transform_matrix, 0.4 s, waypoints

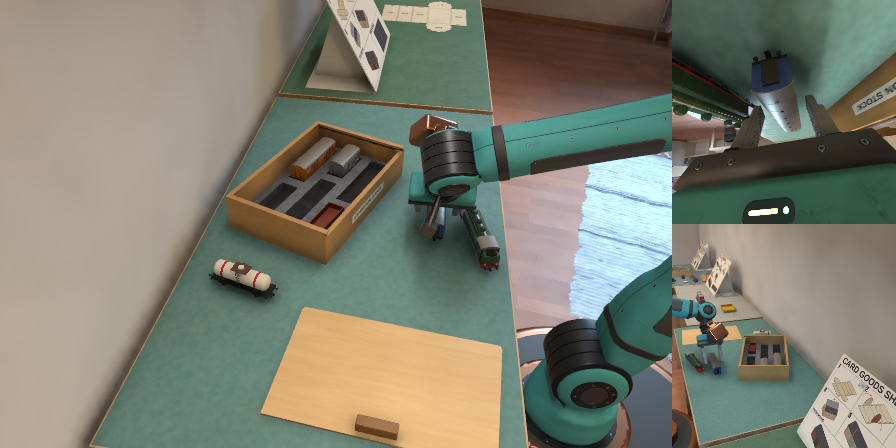R 382 -108 37, 2 -58 -81, 100 4 0, 58. Camera 409 764 684, 15 -76 -63, -98 -20 1
matrix: -0.035 0.999 0.023 0.382 0.814 0.042 -0.579 -0.108 -0.580 -0.002 -0.815 0.037; gripper: 0.058

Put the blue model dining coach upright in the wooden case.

matrix: -0.036 0.999 0.022 0.383 0.814 0.042 -0.580 -0.109 -0.580 -0.003 -0.815 0.035; gripper: 0.018
